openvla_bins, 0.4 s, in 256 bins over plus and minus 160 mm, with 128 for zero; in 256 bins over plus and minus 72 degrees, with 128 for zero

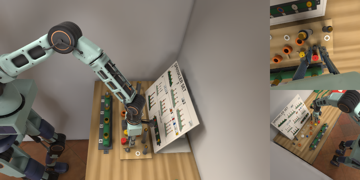R -19 252 960, -8 69 72, 18 72 -67, 28. Base. Camera 912, 8 -69 -72

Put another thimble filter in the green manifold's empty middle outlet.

128 130 129 128 128 128 51 128 128 128
